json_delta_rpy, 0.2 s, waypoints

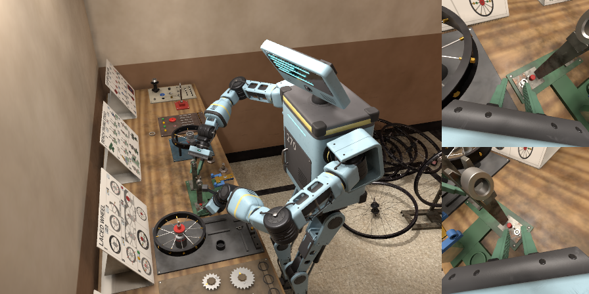R 482 -258 63, 43 52 -74, 77 -64 0, 24. L 492 -16 42, 49 -45 -75, -67 -74 1, 33. Base. Camera 678 1087 1166, -19 -79 -58, -97 25 -1

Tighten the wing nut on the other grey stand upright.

{"right": {"position": {"x": 0.4, "y": -0.2, "z": -0.2}, "rotation": {"roll": -0.1, "pitch": 0.0, "yaw": 0.1}}, "left": {"position": {"x": 17.9, "y": 8.0, "z": -1.4}, "rotation": {"roll": 0.1, "pitch": 0.0, "yaw": 0.6}}, "base": {"forward": 0.0, "left": 0.1, "turn_left": 0.0}}
